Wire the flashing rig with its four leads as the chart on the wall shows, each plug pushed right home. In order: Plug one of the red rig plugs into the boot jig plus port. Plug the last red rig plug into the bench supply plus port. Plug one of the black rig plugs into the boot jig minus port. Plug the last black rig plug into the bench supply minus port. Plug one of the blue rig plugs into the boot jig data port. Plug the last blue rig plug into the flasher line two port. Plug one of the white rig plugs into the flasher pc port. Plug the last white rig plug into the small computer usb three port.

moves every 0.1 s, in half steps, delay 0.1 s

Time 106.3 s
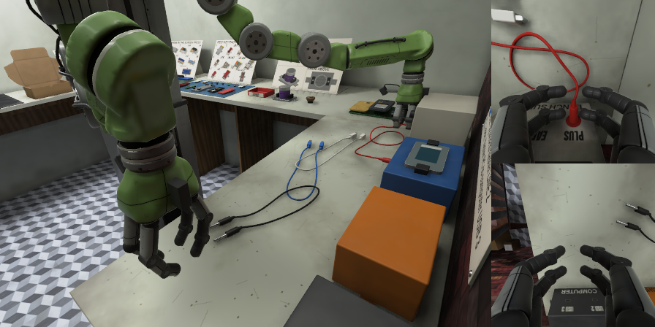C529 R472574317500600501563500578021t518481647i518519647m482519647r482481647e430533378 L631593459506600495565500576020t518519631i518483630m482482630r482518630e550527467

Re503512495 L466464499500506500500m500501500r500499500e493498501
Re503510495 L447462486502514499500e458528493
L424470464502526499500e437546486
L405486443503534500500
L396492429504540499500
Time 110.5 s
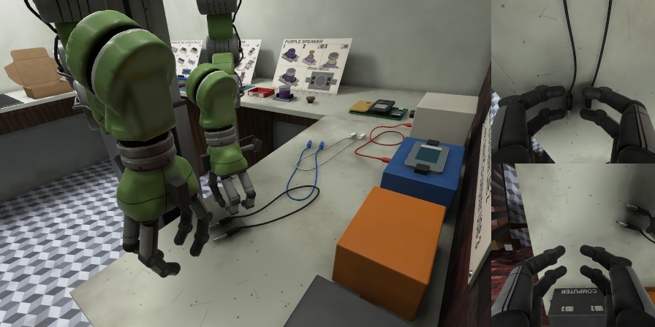C529 R472574317500600500563500578021t518481647i518519647m482519647r482481647e431534378 L489593363508599485549483415021t518518630i518482630m482482630r482518631e482550448

L497534505
L497534505t500498500i500503500m500503500r500497500
L497528505t500496500i500505500m500505500r500495500
L498516504t500496500r500495500
L496506508501500502500t500496500i500505500m500505500r500495500
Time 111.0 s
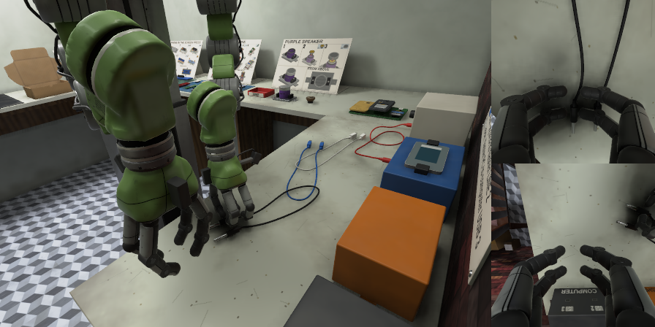C529 R472574317500600500563500578021t518481647i518519647m482519647r482481647e431534378 L488601364508599485549483415015t518516630i518485630m482485631r482515631e482553449

L494502515505500503500t500497500i500505500m500505500r500495500
L493502516512500506500t500497500i500504500m500502500r500499499
L493502516518500509500t500497500i500505500m500499500r500500499
L494504512519500510500t500496500i500505500
L496504508515500509500i500505500
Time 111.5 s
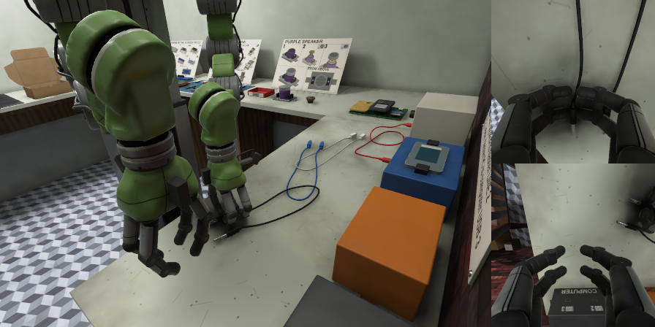C529 R472574317500600500563500578021t518481647i518519647m482519647r482481647e431534378 L486602367503600495550494414004t518511630i518492630m482487631r482514631e482551447

L498502504509500505500t500497501i500505500
Lt500497501i500505500e502512493
Lt500500501i500505500e502518499
Lt500495497i500510493m500511495r500490495
Lt500488491i500520484m500521487r500480487
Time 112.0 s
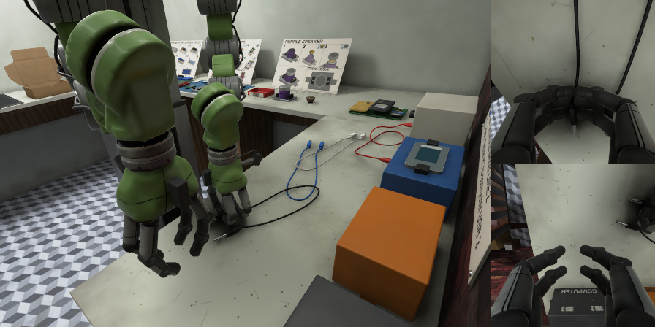C529 R471574317500600500563500578021t518481647i518519647m482519647r482481647e431534378 L486601367500600500550500413000t518509631i518496632m482486631r482513630e483550444

Lt500483487i500526476m500527480r500474481
Li500526477
L501494504t500483487m500525481r500475482
L502486506
L514472511500492500500t500482487
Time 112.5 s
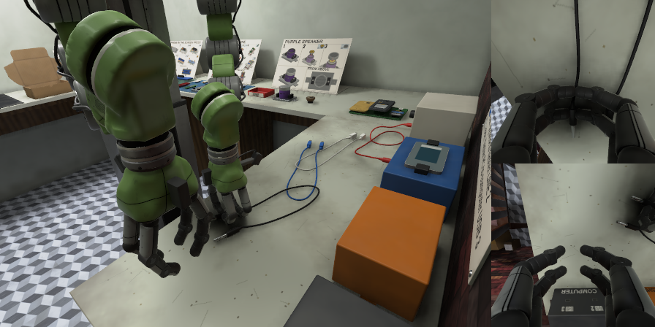C529 R472574317500600500563500578021t518481647i518519647m482519647r482481647e431534378 L486601368500600500550500413000t518509630i518497631m482489630r482511629e483550444

L529462520500482500500i500526477m500526481
R500498503 L556460537500466500500r500474482
L581466553500452500500
L598470560502442499500t500482486
L603474563502438499500
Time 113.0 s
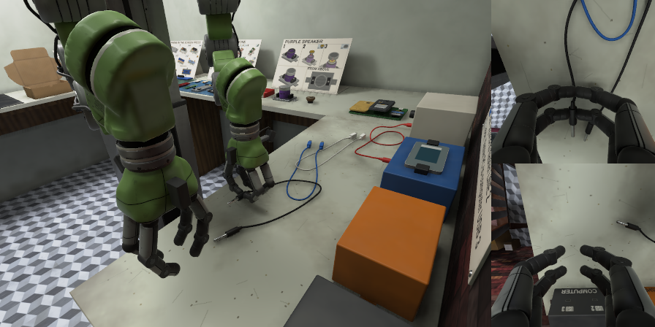C529 R471574317500600500563500578021t518481647i518519647m482519647r482481647e431534378 L500592376500600500573500431000t518508631i518497631m482489630r482511629e485547449

L604478565502438499500
L605482566503438497500e518490522
L608488567503436497500e520494515
L608494567502436499500i500526477e522496511
L608498567502436499500
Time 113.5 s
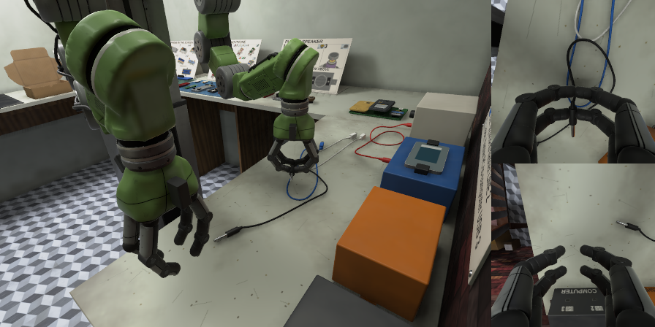C529 R472574317500600500563500578021t518481647i518519647m482519647r482481647e431534378 L528587393500600501598500482000t518508631i518497631m482489630r482511629e490544457

L608498567503436497500
L609498568503436497500
L608498567502436499500
L608498567502436499500
L608498567502436499500
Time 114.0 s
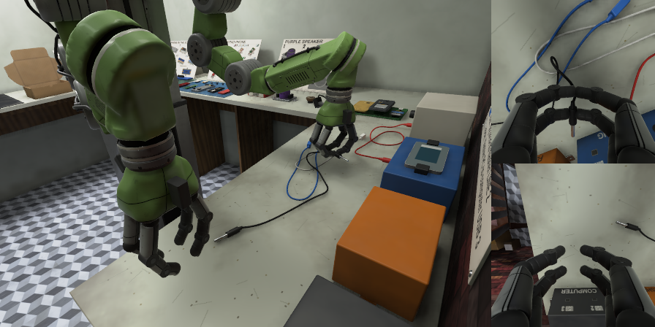C529 R472574317500600500563500578021t518481647i518519647m482519647r482481647e431534378 L557587411498600502592501540000t518508631i518497631m482489630r482511629e498542457

L602502559502442499500
L593506548503448497500
L574514525503464497500
L553518506500480497500
L533518494
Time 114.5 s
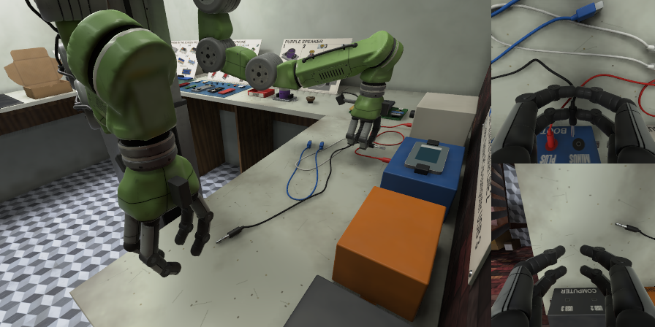C529 R472574317500600500563500578021t518481647i518519647m482519647r482481647e431534378 L580590422496600502566501575000t518508631i518497631m482489630r482511629e513538456

L517512492500498497500
L506506495
hold
hold
hold
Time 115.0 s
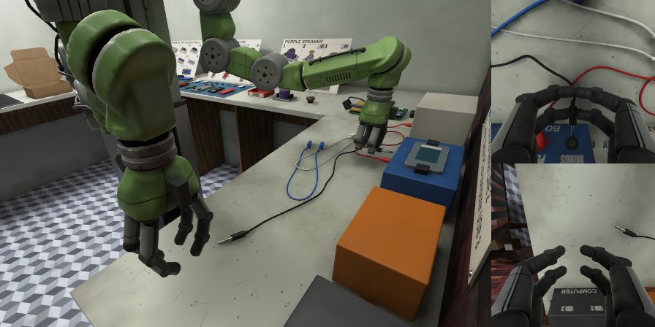C529 R472574317500600500563500578021t518481647i518519647m482519647r482481647e431534378 L584592421497600502564500576000t518508631i518497631m482489630r482511629e517539454

L503498495501500502500
L508496491504500505500
L508494491504500505500
L507494492503500503500
L503496495
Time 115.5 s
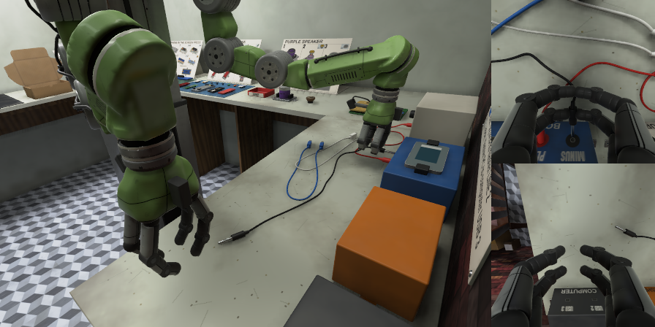C529 R472574317500600500563500578021t518481647i518519647m482519647r482481647e431534378 L586592419494600504564500576000t518508631i518497631m482489630r482511629e520537452

L505498496
L505498496
L508498494
L509498492
L509498492
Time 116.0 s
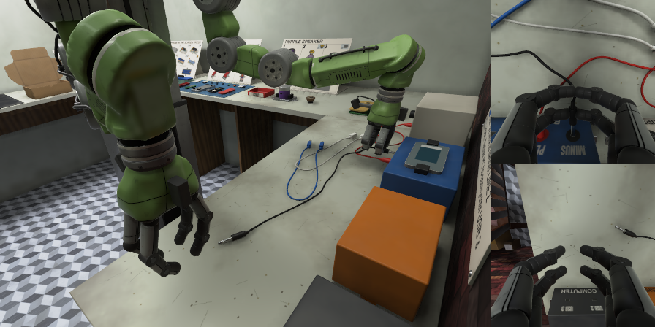C529 R472574317500600500563500578021t518481647i518519647m482519647r482481647e431534378 L587591418494600505564500576000t518508631i518497631m482489630r482511629e523536450

L511498491
L511498491
L512496490
L512498490
L511498488
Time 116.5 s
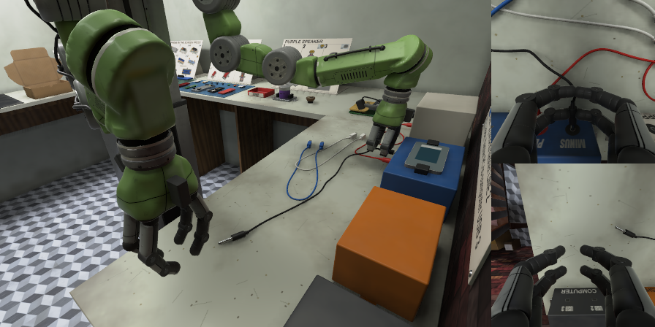C529 R471574317500600500563500578021t518481647i518519647m482519647r482481647e431534378 L590591416494600505565500576000t518508631i518497631m482489630r482511630e526534449

L513496487m500527481
L516496487
L517496486500500500500r500474481
L514496486
L511498488
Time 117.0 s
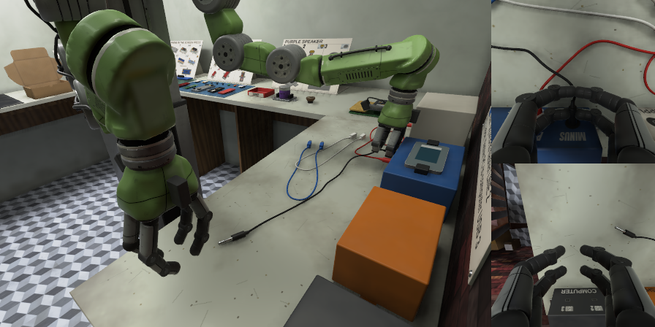C529 R472574317500600500563500578021t518481647i518519647m482519647r482481647e431534378 L593592414494600505565500576000t518508631i518497631m482489630r482511630e528533447

L510496490
hold
hold
hold
L505498496t501484488i500523480m500524483r500476484e503502497
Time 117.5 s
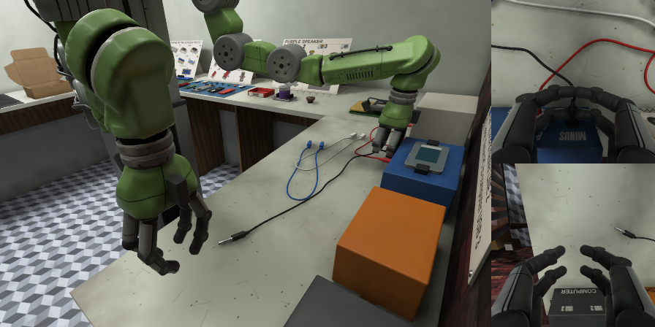C529 R471574318500600500563500578021t518481647i518519647m482519647r482481647e431534378 L593592414494600505565500576000t518508631i518497631m482489630r482511630e529533446

L501498502t501494494i500509490m500513491r500488492e498506501
L501500502t500506499i500492498m500499499r500502499e500502500
Lt500511501i500485500m500493500r500507501e503498497
Lm500493501r500508501
L498498501t500506501i500490502m500493501r500508502
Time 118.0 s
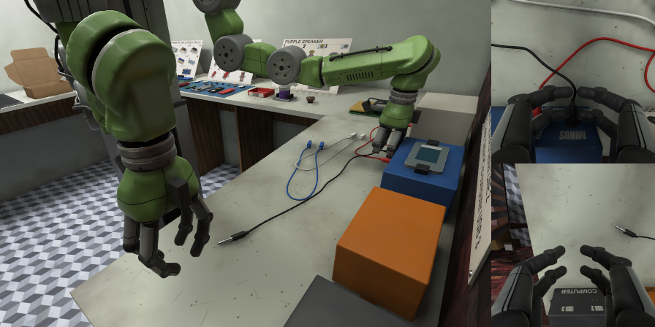C529 R472574317500600500563500578021t518481647i518519647m482519647r482481647e431534378 L593592414494600505565500576010t518515630i518489629m482485630r482514630e529534447

L493486503m500497501r500503501
L485474504500502500500m500499500
L469464497500512500500m500501500r500499500
L451462483500524500500
L427474464500538500500
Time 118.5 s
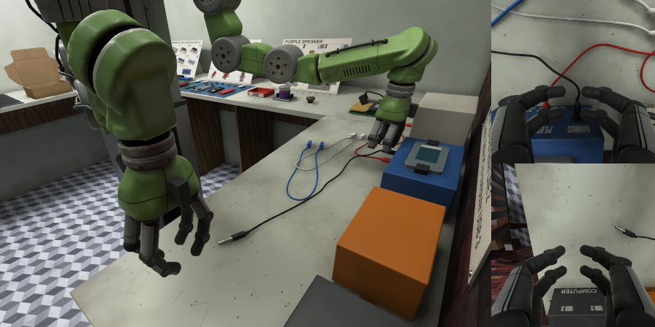C529 R472574317500600500563500578021t518481647i518519647m482519647r482481647e431534378 L589586413495600505569500572020t518518631i518482630m482481631r482519631e526533447

L409486445500552500500
L399496435498560501500
L396500432497564500500
Re502498499 L395502431497568500500e447526489
L393504432498572501500
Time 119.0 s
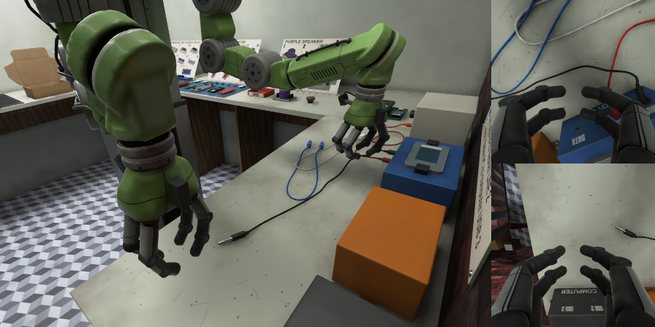C529 R472574317500600500563500578021t518481647i518519647m482519647r482481647e431534378 L565584397499600505595499530020t518518631i518482630m482482630r482518631e511536446

L395508431497576503500
L394508429497578503500
L395508431497578503500
L396508432497578503500
L396510432495578504500
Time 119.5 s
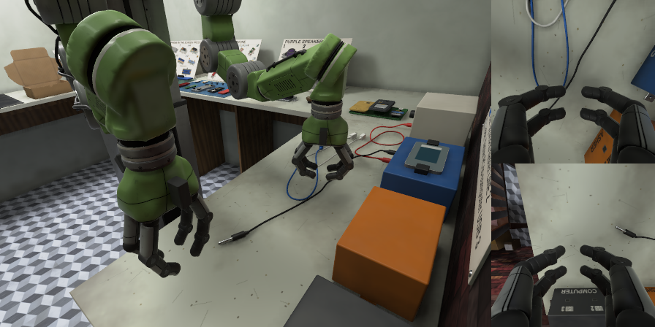C529 R472574317500600500563500578021t518481647i518519647m482519647r482481647e431534378 L537586379502600503592500461020t518518631i518482630m482482630r482518631e500541442

L396510432495574504500
L397512434498564504500
L399514433498554504500
L403520434497540503500
L411522441497528503500
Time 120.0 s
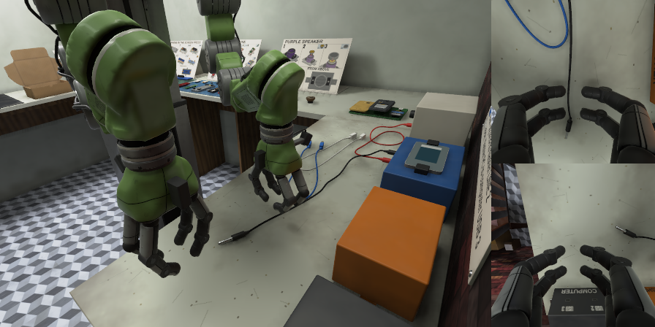C529 R472574317500600500563500578021t518481647i518519647m482519647r482481647e431534378 L510590360501600501554501416020t518518631i518482630m482482630r482518631e492543433

L432516457497518503500
L456510474498510501500
L480506488
hold
L501500504498500501500
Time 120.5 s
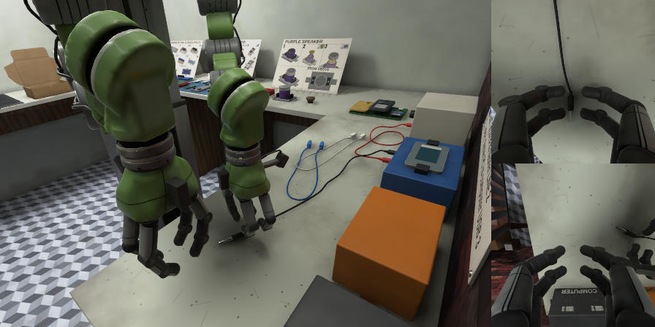C529 R471574317500600500563500578021t518481647i518519647m482519647r482481647e431534378 L497593351500600501543501410020t518518631i518482630m482482630r482518631e487543426

hold
L500500503
L498510504
L498524504
L498534507
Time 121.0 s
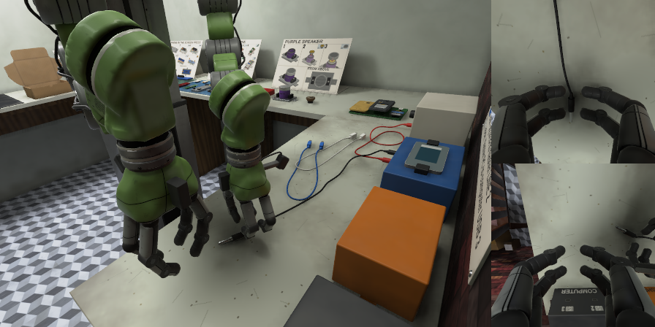C529 R472574317500600500563500578021t518481647i518519647m482519647r482481647e431534378 L497595351500600501543501410020t518518631i518482630m482482630r482518631e487543426

L499534506t500497500i500503500m500503500r500497500
L499526506t500495500i500505500m500505500r500495500
L500516503r500495500
L500506503t500496500i500505500m500505500r500495500
Lt500497500i500505500m500505500r500495500
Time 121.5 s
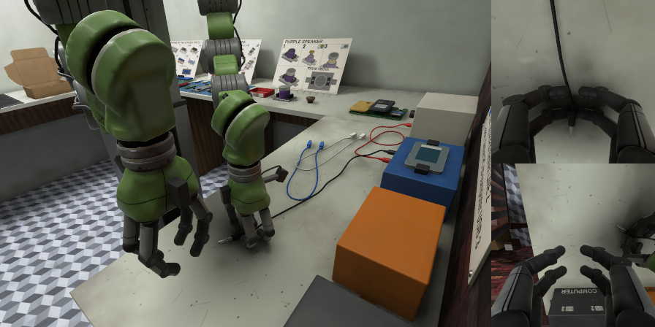C529 R472574317500600500563500578021t518481647i518519647m482519647r482481647e431534378 L497602351500600501543501410011t518514631i518486630m482486631r482514631e487546428

Lt500497500m500501500r500499500
Lt500497500i500505501m500499500
Lt500496500i500505500m500499499r500500499
Lt500496500i500505500
Lt500496500i500505500
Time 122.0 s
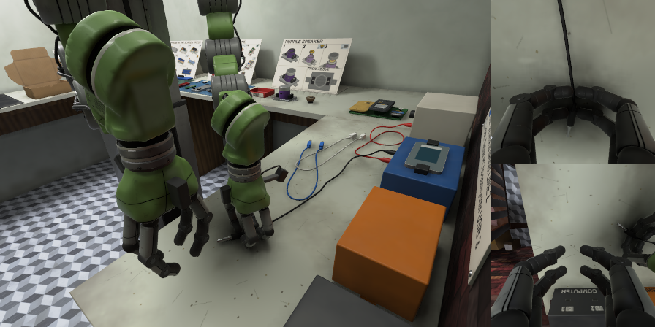C529 R472574317500600500563500578021t518481647i518519647m482519647r482481647e431534378 L497602352500600500543500410000t518509631i518493630m482486631r482513631e487546428

Lt500496500i500505500
Lt500496499i500501500
Lt500496497i500506496m500506497r500494497
Lt500489491i500517488m500516490r500484490
L500500503t500484486i500525480m500525483r500476483
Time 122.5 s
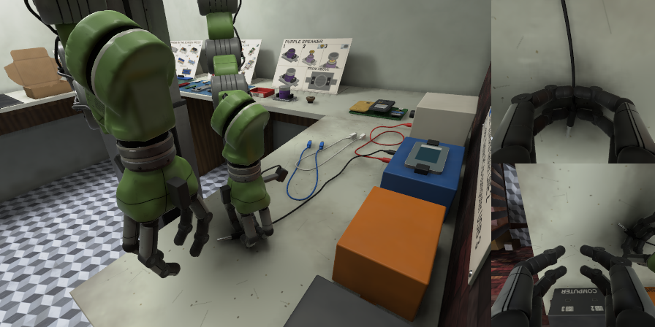C529 R472574317500600500563500578021t518481647i518519647m482519647r482481647e431534378 L497602352500600500543500410000t518507631i518493631m482487630r482512630e487546428

L500492503t500482485i500527478m500525482r500475482
L501482504500498500500
L513470516500492500500
L527462530498484501500i500527478r500475483
Re502498499 L553464552500470500500e516506536
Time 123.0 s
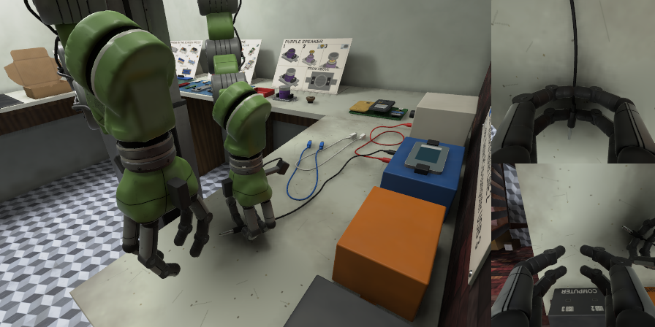C529 R472574317500600500563500578021t518481647i518519647m482519647r482481647e431534378 L499597353500600500547500412000t518507631i518494631m482489628r482511629e487546429

L575470573500458500500
L588476586500450500500
L591478591502448499500
L594478591503446500500
L594480591503446500500
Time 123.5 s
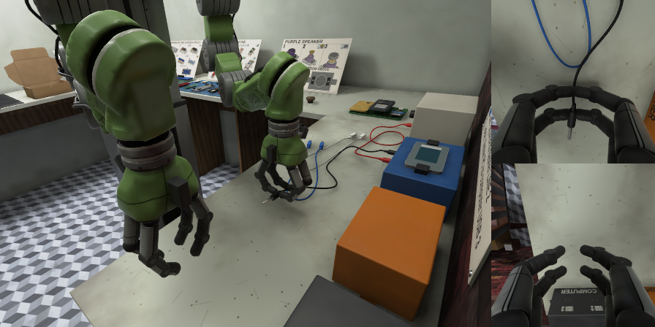C529 R472574317500600500563500578021t518481647i518519647m482519647r482481647e431533378 L519590374500600499578499438000t518507631i518494631m482489629r482511629e492547442

L594484591502446499500
L594488594502446499500
L594494594502444499500
L594498594503444500500
L596498592503446500500
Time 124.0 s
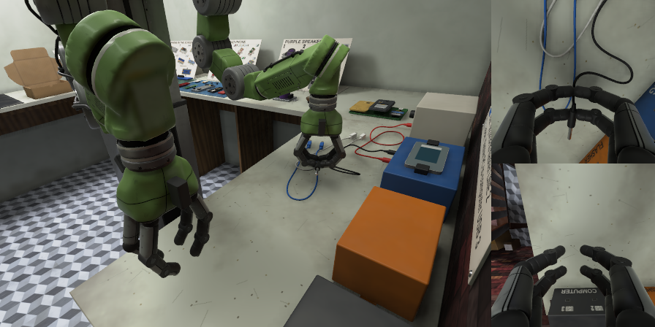C529 R472574317500600500563500578021t518481647i518519647m482519647r482481647e431533378 L544587397500600499599500483000t518507631i518494631m482489629r482511629e496545454

L596500592502446499500
L596500592502444499500
L596498592502446499500
L596498592503446497500
L596498592503444497500
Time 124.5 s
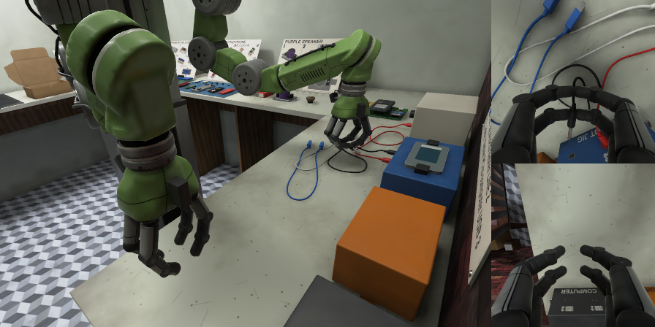C529 R472574317500600500563500578021t518481647i518519647m482519647r482481647e431533378 L569587422499600500595501532000t518507631i518494631m482489629r482511629e503543458

L594498594500446497500
L593500592500446497500m500524483
L592502585502450499500
L585504570502456499500
L569512544502468496500
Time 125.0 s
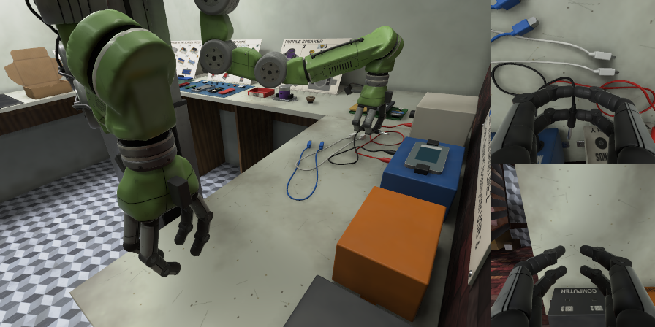C529 R472574317500600500563500578021t518481647i518519647m482519647r482481647e431533378 L594588445498600500570502572000t518507631i518494631m482489629r482511629e519539462

L552518517502480496500
L532518498
L517512492
L505506493
hold
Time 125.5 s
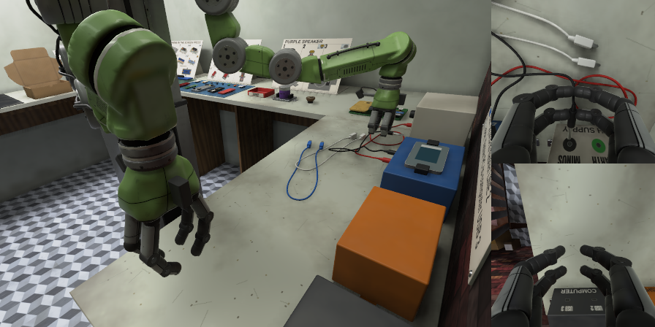C529 R472574317500600500563500578021t518481647i518519647m482519647r482481647e431533378 L604592447499600501560500580000t518507631i518494631m482489629r482511629e529537462

hold
hold
hold
hold
hold
L497498500
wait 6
L502496496504494505500
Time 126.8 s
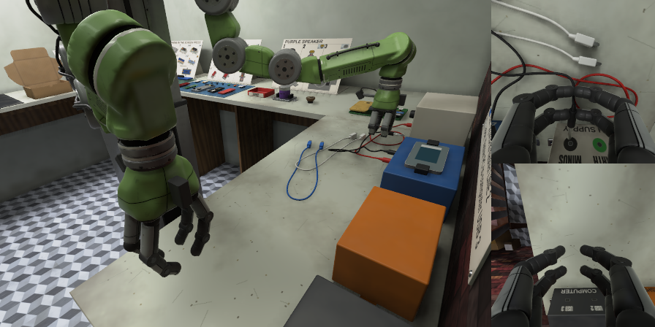C529 R472574317500600500563500578021t518481647i518519647m482519647r482481647e431533378 L604592447499600501560500580000t518507631i518494631m482489629r482511629e529537462

L505494493508490509500
L507492492509492511500
L505494493506494508500
L505496493
L503498495503498500500
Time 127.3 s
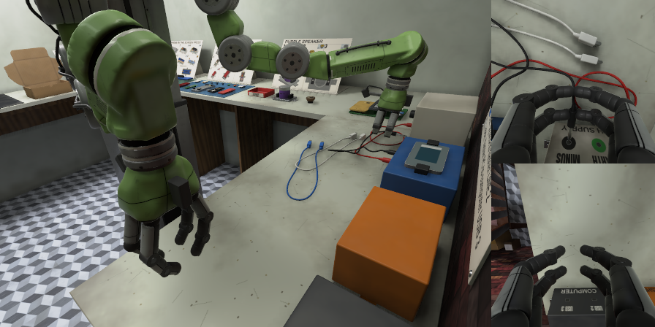C529 R472574317500600500563500578021t518481647i518519647m482519647r482481647e431533378 L606591446492600506555500583000t518507631i518494631m482489629r482511629e535532459

L503498495
L505498493
L508498491
L511496491
L511496491
